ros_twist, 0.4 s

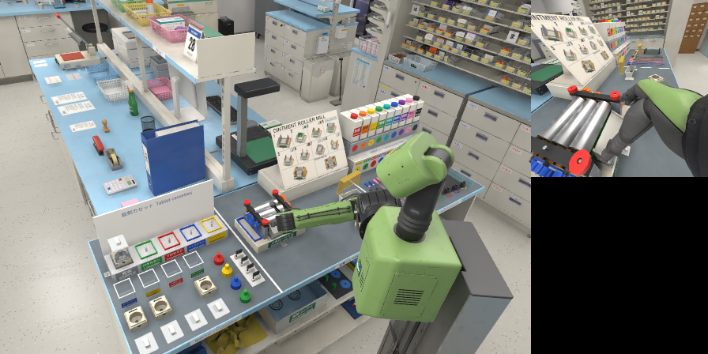R 295 -550 137, 35 -50 -79, -80 -60 4, 96, tips 15 -11 123, 21 105 125, 4 105 125, -12 104 122. Base. Camera 369 644 1209, 1 -81 -58, -100 -5 5

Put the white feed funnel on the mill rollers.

twist: {linear: {x: 0.000, y: 0.001, z: 0.011}, angular: {x: -0.03, y: 0.01, z: 0.00}}
gripper: {position: 0.096}
thumb: {thumb_x: 0.000, thumb_y: 0.000, thumb_z: 0.000}
index: {index_x: 0.000, index_y: 0.000, index_z: 0.000}
middle: {middle_x: 0.000, middle_y: 0.000, middle_z: 0.000}
ring: {ring_x: 0.000, ring_y: 0.003, ring_z: -0.001}
cmd_vel: {linear: {x: 0.000, y: 0.000}, angular: {z: 0.000}}
